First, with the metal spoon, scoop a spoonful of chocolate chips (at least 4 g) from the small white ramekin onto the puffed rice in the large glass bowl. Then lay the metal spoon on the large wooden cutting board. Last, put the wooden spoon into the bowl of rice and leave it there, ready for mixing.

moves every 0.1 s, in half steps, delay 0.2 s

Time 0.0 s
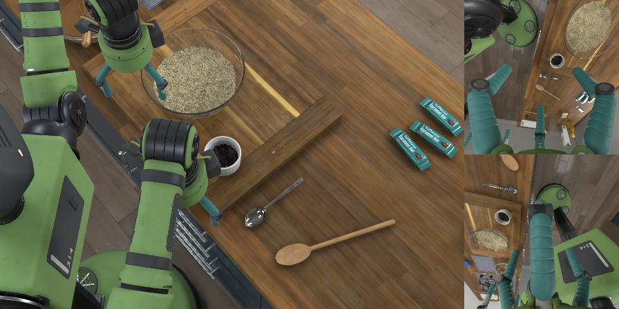C565 R476729337500600500492500400102e460693272 L451727397500600500508500600102e407692446

hold
L500506504500496500500
L502514510500492500500
L503530522500480500500
L506546536500470500500
L508560548500460500500
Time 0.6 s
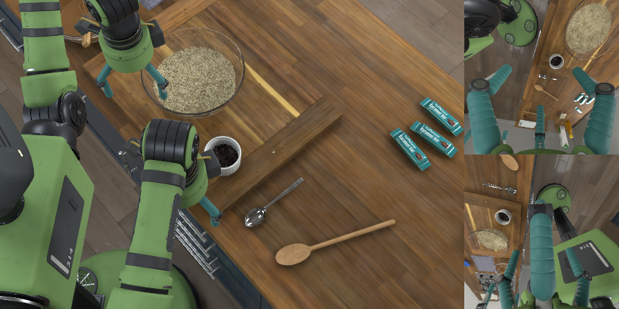C565 R476729337500600500492500400102e460693272 L451729398500600500505500600102e407693447

L507566552500456500500
L507568552500454500500e486562535
L507568552500454500500e477554527
L510568551500456500500e463538516
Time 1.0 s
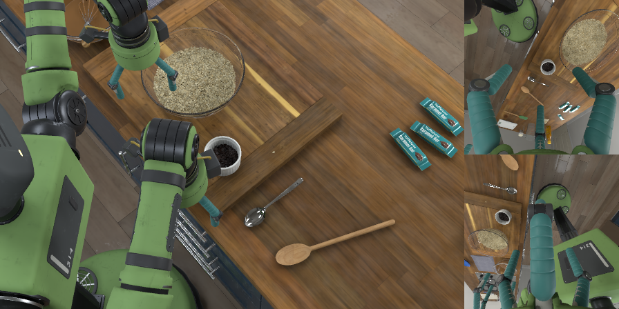C565 R476729337500600500492500400102e460693272 L453740406500600499480500598102e406702453

L510568549500456500495e458522506
L512568549502456498500e458514500
L514568549502454498495e464510498
L518568547500454498500e472506497
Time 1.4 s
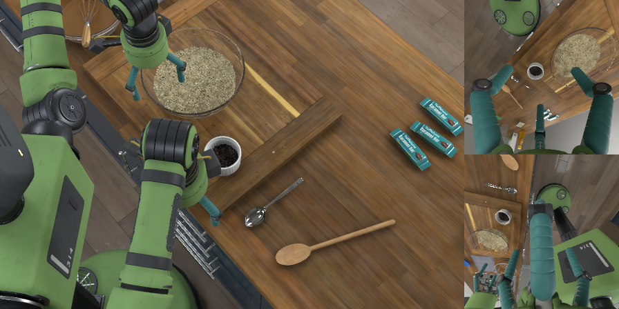C565 R476729337500600500492500400102e460693272 L455752415500600499453501589097e401710457

L518570545500454500496
L522570541500456500500
L524570537500456500495
L530570534500456498500
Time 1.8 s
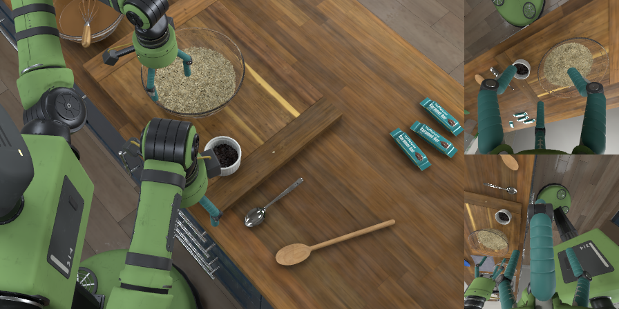C565 R476729337500600500492500400102e460693272 L458765423500600499430501572090e395712456

L535572530500454498494
L541570524500454500500
L547568514500454500493
L554562503500456500500
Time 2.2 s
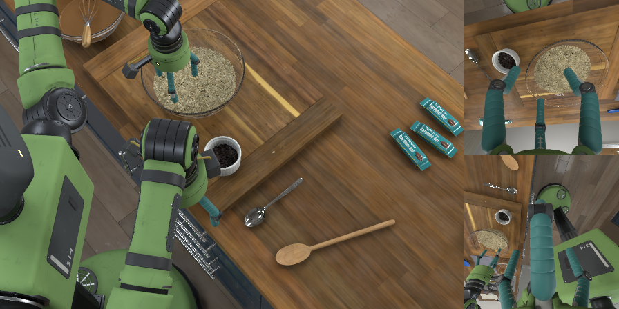C565 R476729337500600500492500400102e460693272 L463778429501600498413502549079e398712457

L559558491500456498493
L563550481500456498500
L564542469500454498494
L566534459498456500500
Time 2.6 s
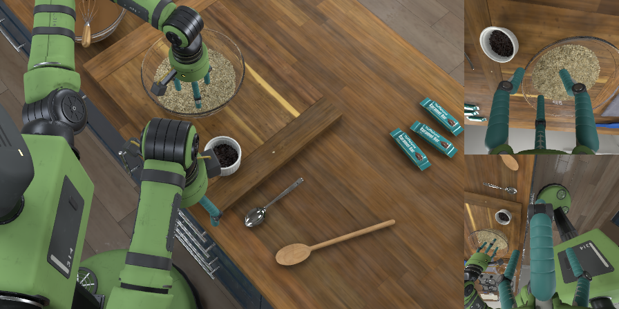C565 R476729337500600500492500400102e460693272 L473789430501600498403501523065e408719460

L564528453498454500494
L565524447500454500500
L563518443500454500495e594638459
L561514437500456500500e590590452
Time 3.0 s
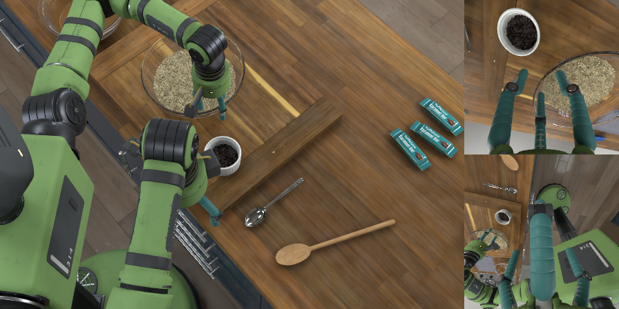C565 R476729337500600500492500400102e460693272 L484795423501600498400501495054e423741462

L557512435500456500494e584546454
L555512435502456500500e578526456
L555512435500456500500e572514457
L555514435500454500500e568504457
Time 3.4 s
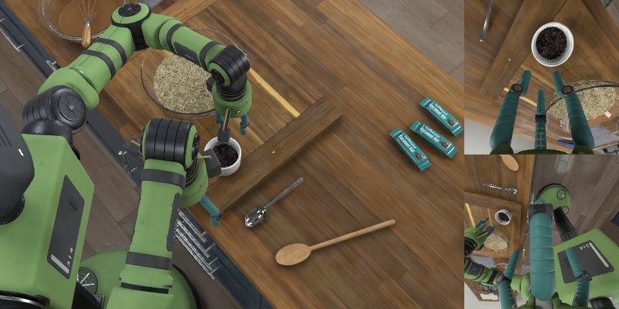C565 R476729337500600500492500400102e460693272 L495798412501600498405501467043e439761455

L553516435500454500500e564494459
L551520434500454500500e562490457
L549522436500456500500e556496455
L549528438500456500500e553508449
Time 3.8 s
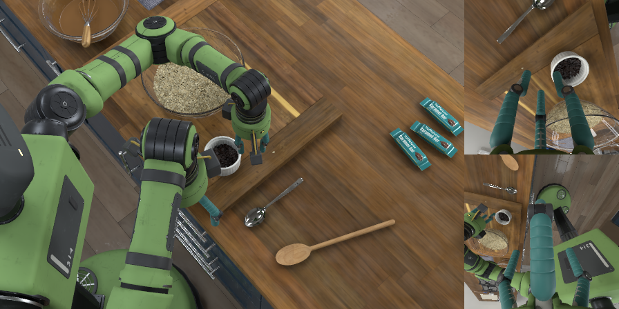C565 R476729337500600500492500400102e460693272 L505801400501600499418500442043e453762447

L547534440500456500500
L545544444500456500500
L543552448500456500500
L538568454500460500500
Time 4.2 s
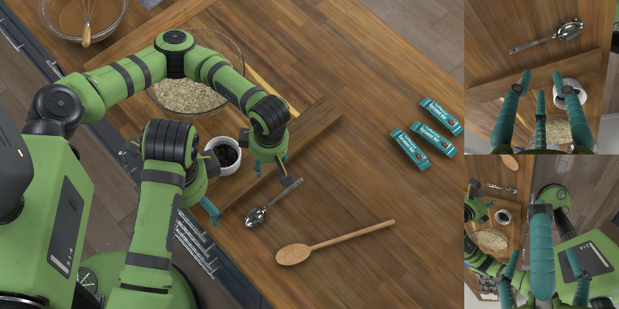C565 R476729337500600500492500400102e460693272 L514806389500600500438500422043e463763437

L536584460500464500500
L529582471500474500500
L521566483500482498500
L512540493
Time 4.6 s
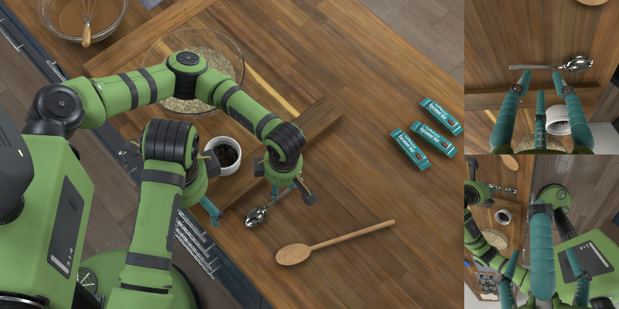C565 R476729337500600500492500400102e460693272 L521819381500600500459500409043e468768427

L504520496500496498500
hold
hold
hold
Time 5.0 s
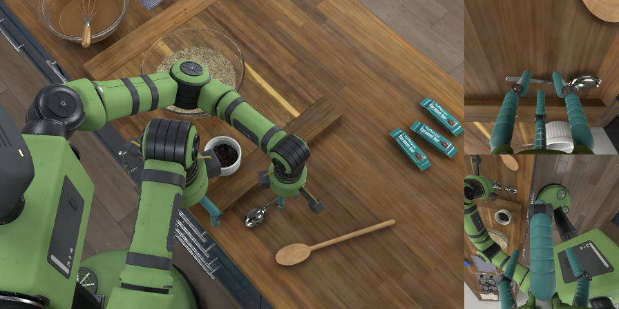C565 R476729337500600500492500400102e460693272 L523826379500600500464500407043e469772423

L490500502500504500500
L482498503498506500500
L482498505
L490498504
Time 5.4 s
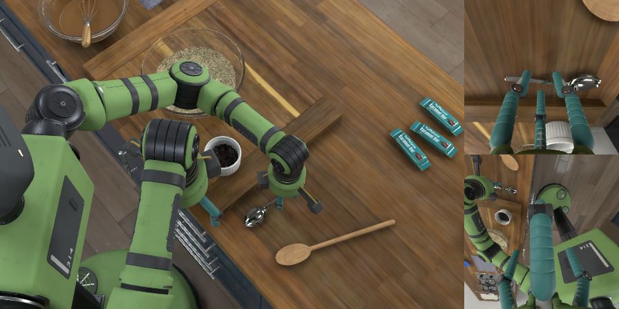C565 R476729337500600500492500400102e460693272 L522826379500600500463500407043e469772423

hold
hold
hold
hold
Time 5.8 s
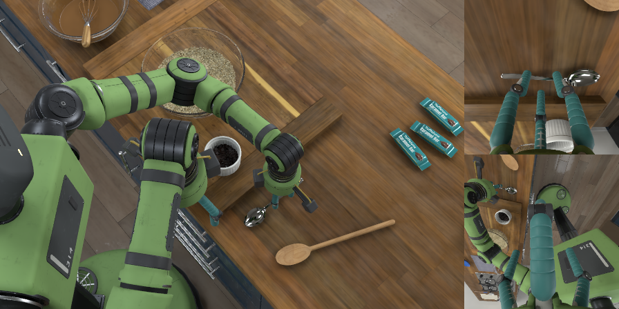C565 R476729337500600500492500400102e460693272 L520826379500600499462500408043e468772426

hold
L500504500
L502510500
L504514502502500502500
L504514502
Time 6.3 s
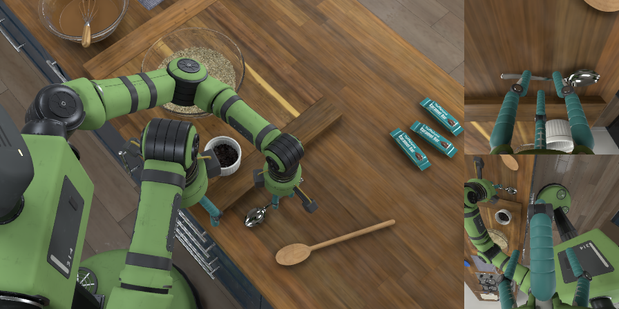C565 R476729337500600500492500400102e460693272 L520826379500600499462500407043e468772426

L502514500
L500514500
L500514500
L500514500
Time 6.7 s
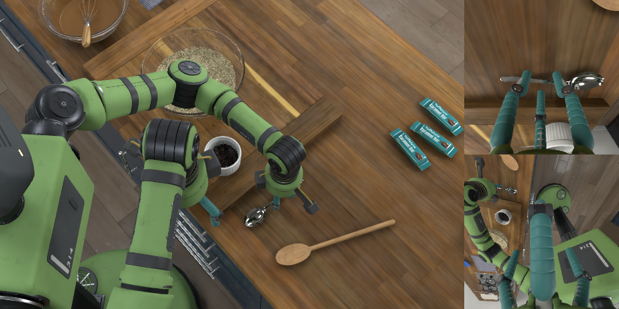C565 R476729337500600500492500400102e460693272 L521828380499600500462500408043e468773425

L500512500
L500512500
L500500500
hold
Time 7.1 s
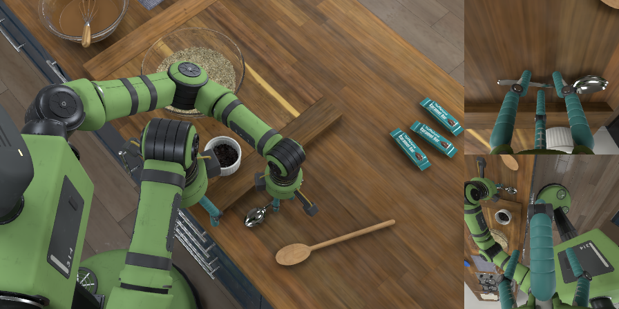C565 R476729337500600500492500400102e460693272 L521831380499600500462500407043e468774424

hold
hold
hold
hold
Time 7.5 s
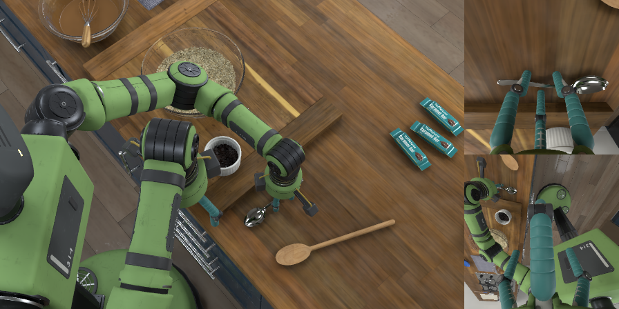C565 R476729337500600500492500400102e460693272 L521831380499600500462500407042e468774424

L500500500500500500478
L498500502
L496500506500500500460
L496500506500500500472
hold
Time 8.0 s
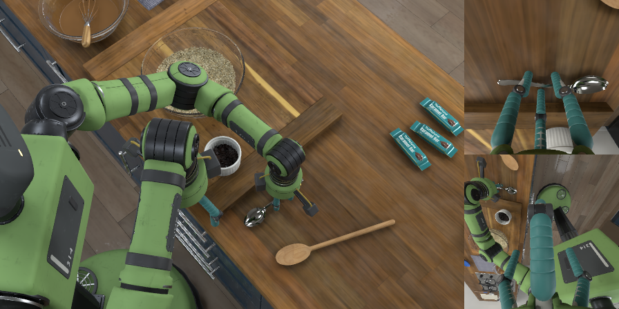C565 R476729337500600500492500400102e460693272 L521830380500600500462500408028e468774424

hold
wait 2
L500492500
L500484500
L500466502506502498500
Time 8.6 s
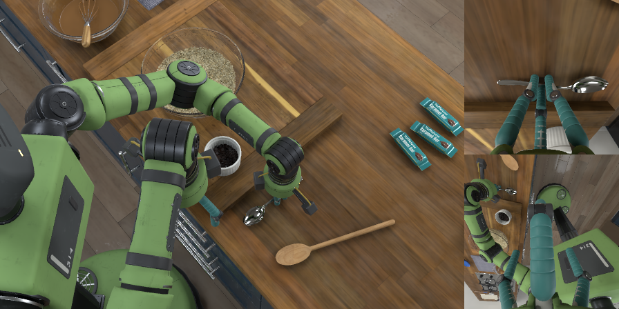C565 R476729337500600500492500400102e460693272 L520831380500600500462500407014e467774425

L498454504512506499500
L496444508522510495500
L494444510530514495500
L493446514536516494500e523464489
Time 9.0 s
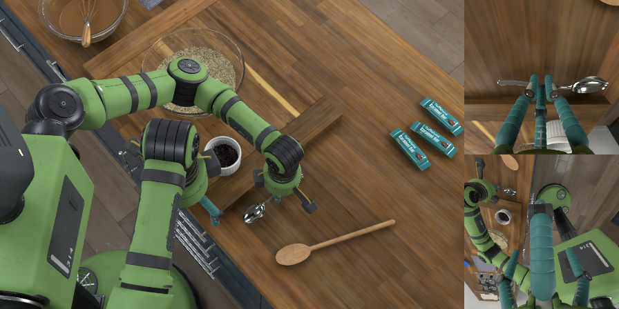C565 R476729337500600500492500400102e460693272 L520826381500600503461503408014e468772425

L491448516538516494500e525456489
L491446520538516494500e524448491
L489448519538516494500e522446493
L487448521538518494500e520446493
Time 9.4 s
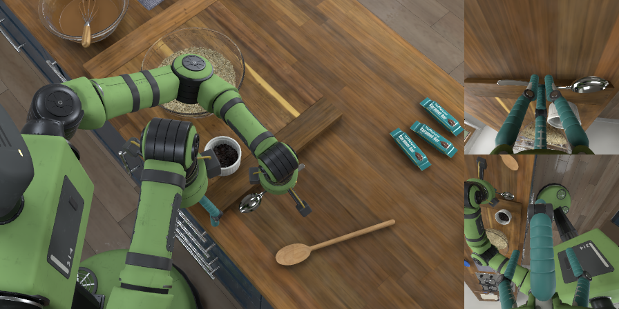C565 R476729337500600500492500400102e460693272 L519816383506597523453523415014e472766424

L485450523540518494500e518448491
L483450525540518494500e516446491
L483452525538516494500e517434489
L481454527538516494500e514420491
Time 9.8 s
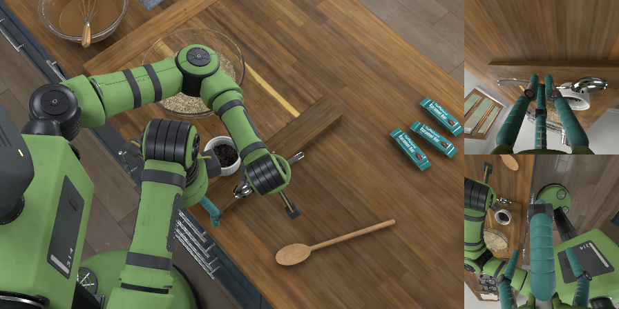C565 R476729337500600500492500400102e460693272 L517806387514588545446544429014e476756423

Re500500500 L481454529538516494500e513414487
L476460533538516494500e509418484
L474464535538516494500e507428478
L472478537538516494500e505436478
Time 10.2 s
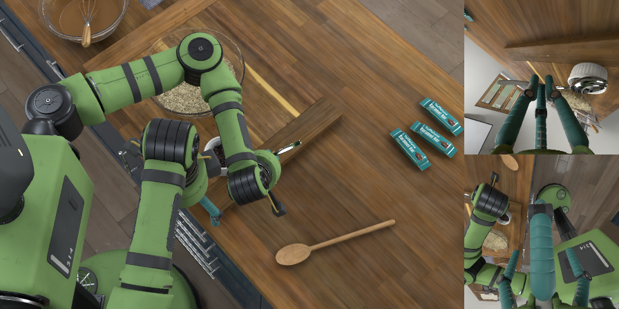C565 R476729337500600500492500400102e460693272 L513798392523574563442562448014e478743421

L474490537540516494500e507450470
L476510533540516494500e514472457
L481524527538516494500e519490447
L487526517530514493500e516502455
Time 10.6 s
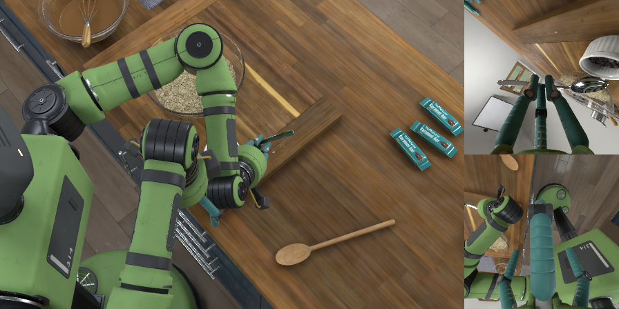C565 R476729337500600500492500400102e460693272 L509793398533556576440575471014e479731417

L494522510520510495500e512506465
L498510504
hold
hold
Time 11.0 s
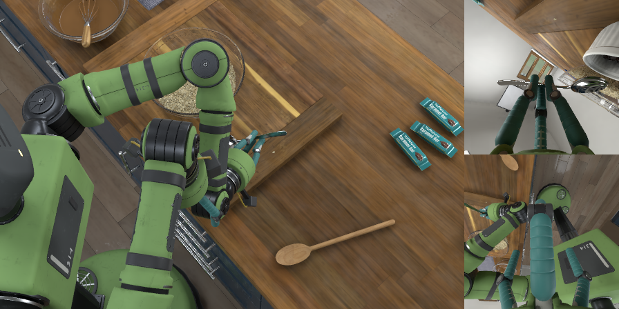C565 R476729337500600500492500400102e460693272 L506797402542538582442581492014e482730409

hold
hold
L500518502500500502500
L498536504
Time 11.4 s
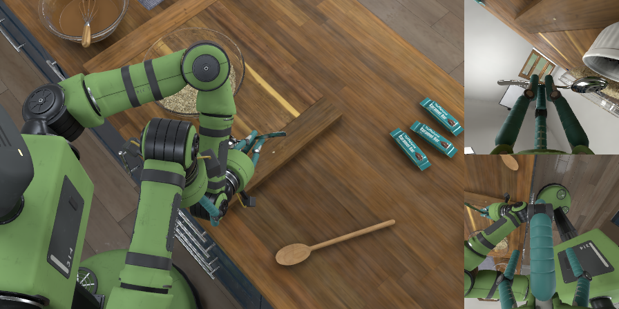C565 R476729337500600500492500400102e460693272 L506798402543537582442581494014e482730408

L498550506
L498550506500500502500
L498544506
L498534506500498502500
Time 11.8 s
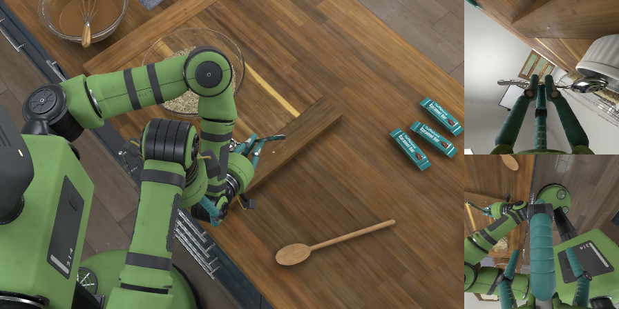C565 R476729337500600500492500400102e460693272 L506804403542537582441581494014e483734407

L495524512500486506500
L495516516497474512500
L493512518495464512500
L491510516496460510500
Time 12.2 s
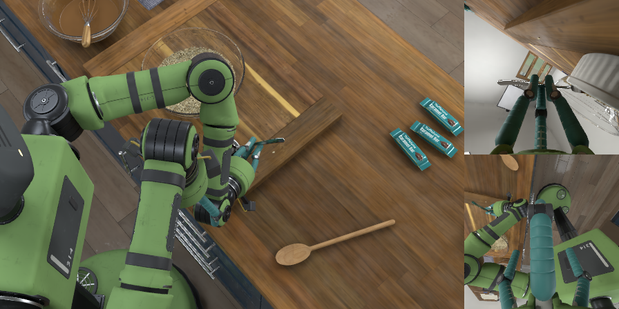C565 R476729337500600500492500400102e460693272 L505810404538538584440579491013e483739406

L489506511496458508500
L490504508494458506500
L492504504494458504500
L496502502494458502500
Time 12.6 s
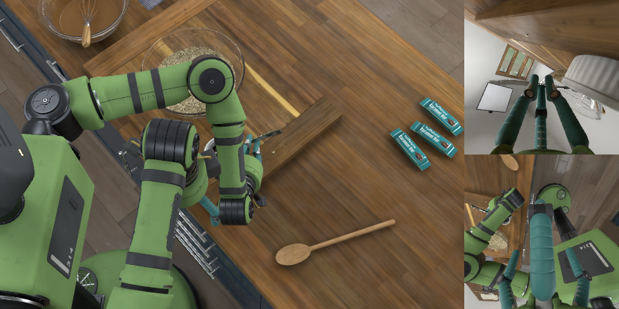C565 R476729337500600500492500400102e460693272 L504812407513542590439575473013e483741407

L500502500496460500500e503504488
L504500500496464496500e505490480
L506496502494468492500
L506494502491474488500
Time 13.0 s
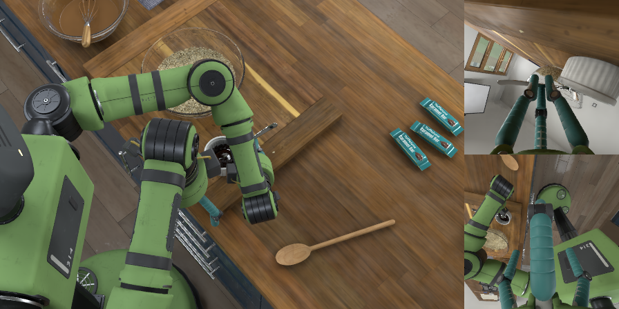C565 R476729337500600500492500400102e460693272 L503812408489545588447573456014e483743407

L504494502485490481500
L502494500479506475500
L500496500473516475500
L500502500469520480500
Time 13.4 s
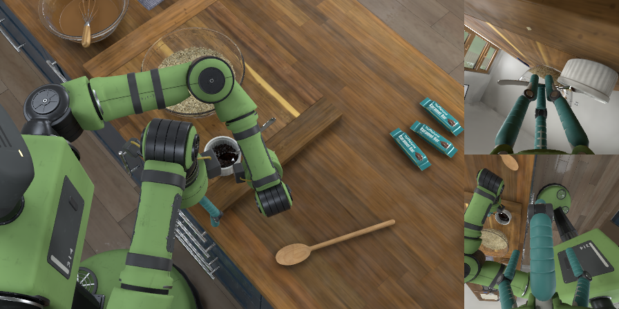C565 R476729337500600500492500400102e460693272 L504811408483552583460573445014e483741407

L500506502467520484500
L500506504465520484500e462484578
L500502502463520484500
L500498502463520484500
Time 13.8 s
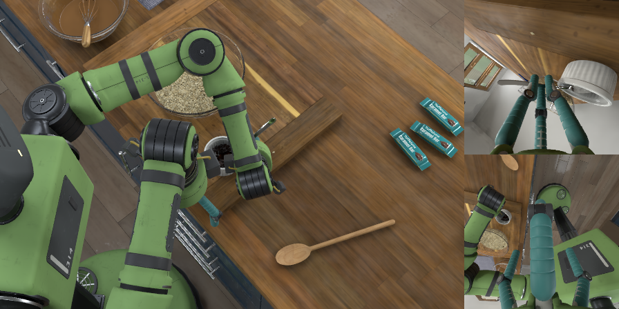C565 R476729337500600500492500400102e460693272 L504811408500569573461567437014e479735418

L500498502463520484500
L500498502463520486500
L502500502461518488500
L504502504458518490500
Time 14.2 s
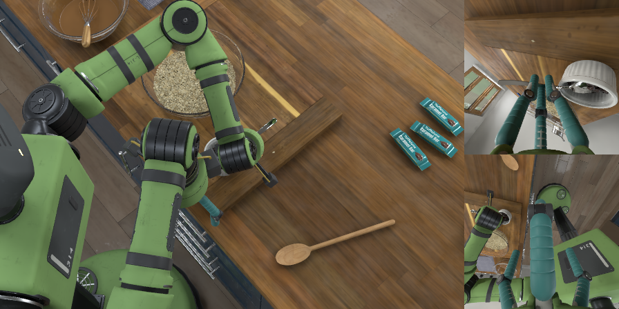C565 R476729337500600500492500400102e460693272 L504811409516583554459555427014e470732433

L504504504458516494500
L504506504458516500500
L504506504458512506500
L506508506459508512500
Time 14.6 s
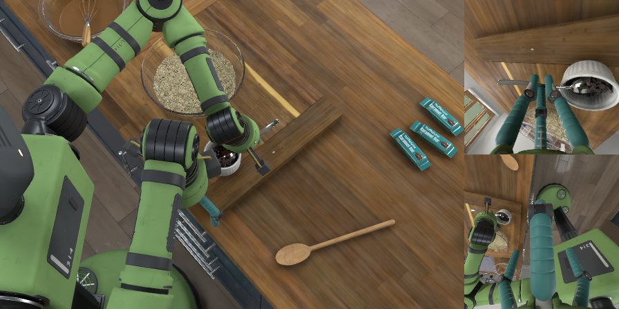C565 R476729337500600500492500400102e460693272 L504812409525592529453538420014e457733447

L509510512467504522500
L511512517472502531500
L511512517480500539500
L507510514484500539500
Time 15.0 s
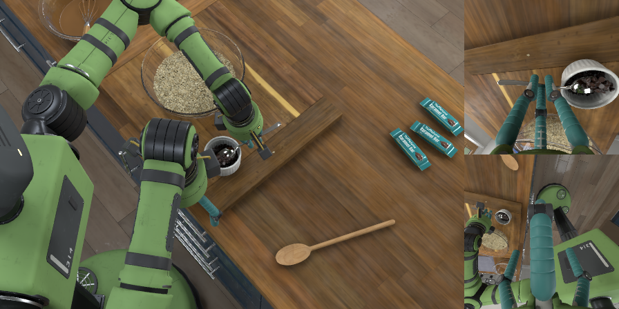C565 R476729337500600500492500400102e460693272 L505813411517598505446514417014e447736454

L506500510490500532500
L500490506495500522500
hold
hold
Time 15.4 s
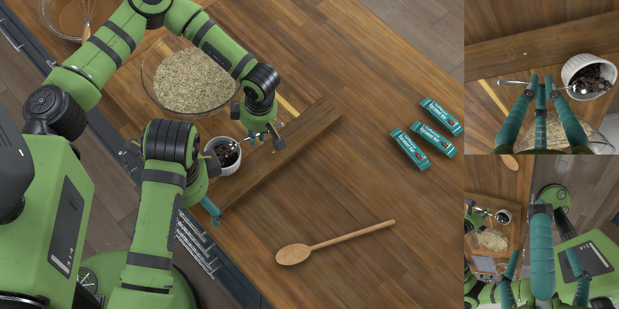C565 R476729337500600500492500400102e460693272 L507814413495600496446494416014e452736451

hold
hold
hold
hold
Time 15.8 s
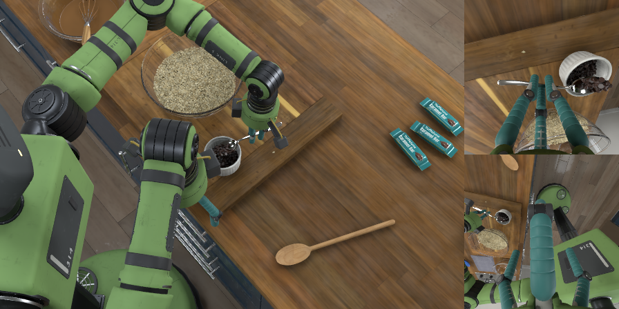C565 R476729337500600500492500400102e460693272 L506813413492600495446492416014e453736450

hold
L500490504500502500500
L498478508500506500500
L497458520500516500500
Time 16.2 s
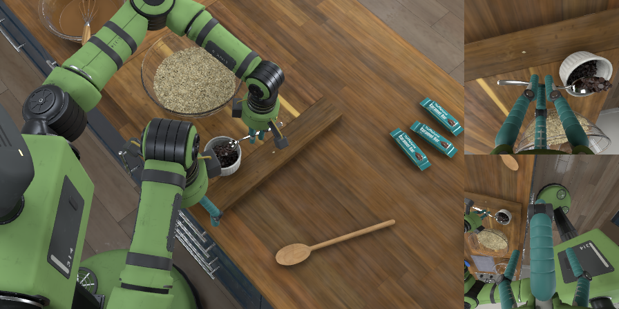C565 R476729337500600500492500400102e460693272 L506813413492600496446492416014e453736450

L494442532500524502500e479478511
L494430550500534500500
L489428566500540502500
L486436581502544500500
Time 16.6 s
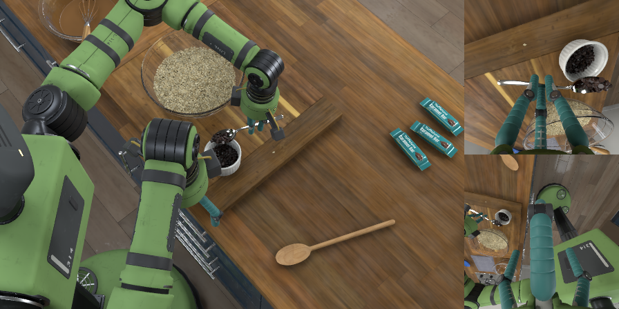C565 R476729337500600500492500400102e460693272 L506806417492600496437492423014e451734451

L484450591502544502500
L483470597500544500500
L485484593498542498500
L488492576494534490500
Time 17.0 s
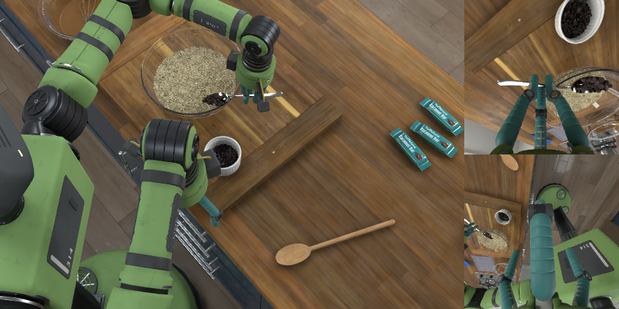C565 R476729337500600500492500400102e460693272 L503795432491600499419492442014e444732455

L491492552489524481500
L495486526479512473500
L496480510474504467500
L496476504472500465500
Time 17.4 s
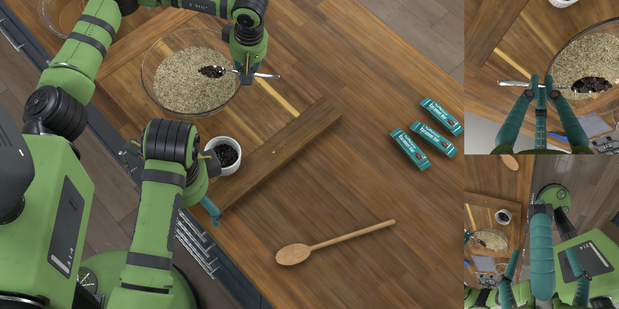C565 R476729337500600500492500400102e460693272 L501793445498600495409496460014e435735459

L494476504472500465500
L494476506470500464500
L492476506470500464500
L490476508470500462500
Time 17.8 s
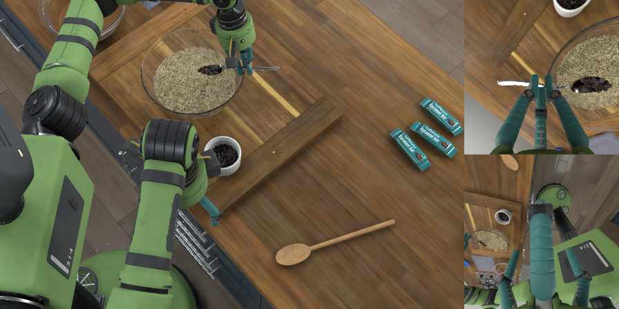C565 R476729337500600500492500400102e460693272 L500789446520596478409509460014e422741463

L490478509470500462500e432546497
L487480511470500464500e436548493
L487482511470500464500e442550489
L485484511470500464500e445552485
